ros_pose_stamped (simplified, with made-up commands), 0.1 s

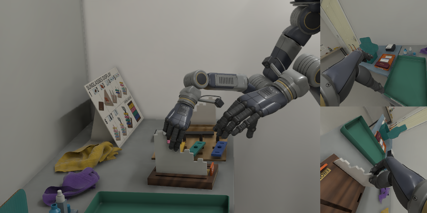R 611 -22 937, 34 -9 -94, 33 94 3, 2, tips 15 37 124, 24 54 125, 7 54 126, -10 43 56, -22 42 51. L 512 352 1100, 46 -15 -87, -80 -49 -34, 96, tips 15 12 123, 21 -106 124, 4 -106 125, -13 -107 122, -28 -104 102. Base. Camera 791 1337 1438, -10 -96 -26, -99 11 -4
right_pose: {position: {x: 0.6110, y: -0.0224, z: 0.9372}, orientation: {x: 0.169, y: 0.969, z: -0.016, w: 0.178}}
right_gripper: {position: 0.0019}
right_thumb: {thumb_x: 0.0154, thumb_y: 0.0372, thumb_z: 0.1243}
right_index: {index_x: 0.0239, index_y: 0.0542, index_z: 0.1254}
right_middle: {middle_x: 0.0066, middle_y: 0.0539, middle_z: 0.1258}
right_ring: {ring_x: -0.0099, ring_y: 0.0432, ring_z: 0.0556}
right_little: {little_x: -0.0216, little_y: 0.0415, little_z: 0.0512}
left_pose: {position: {x: 0.5119, y: 0.3519, z: 1.0995}, orientation: {x: -0.829, y: 0.500, z: -0.246, w: 0.056}}
left_gripper: {position: 0.0960}
left_thumb: {thumb_x: 0.0150, thumb_y: 0.0120, thumb_z: 0.1231}
left_index: {index_x: 0.0211, index_y: -0.1056, index_z: 0.1242}
left_middle: {middle_x: 0.0040, middle_y: -0.1062, middle_z: 0.1253}
left_ring: {ring_x: -0.0126, ring_y: -0.1069, ring_z: 0.1215}
left_little: {little_x: -0.0281, little_y: -0.1044, little_z: 0.1022}
base: {forward: 0.0000, left: 0.0000, turn_left: 0.000}

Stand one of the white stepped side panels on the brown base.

right_pose: {position: {x: 0.6115, y: -0.0220, z: 0.9356}, orientation: {x: 0.165, y: 0.968, z: -0.010, w: 0.190}}
right_gripper: {position: 0.0000}
right_thumb: {thumb_x: 0.0165, thumb_y: 0.0544, thumb_z: 0.1182}
right_index: {index_x: 0.0217, index_y: 0.0456, index_z: 0.1225}
right_middle: {middle_x: 0.0058, middle_y: 0.0456, middle_z: 0.1220}
right_ring: {ring_x: -0.0101, ring_y: 0.0435, ring_z: 0.0554}
right_little: {little_x: -0.0212, little_y: 0.0415, little_z: 0.0513}
left_pose: {position: {x: 0.5118, y: 0.3517, z: 1.0996}, orientation: {x: -0.829, y: 0.500, z: -0.245, w: 0.056}}
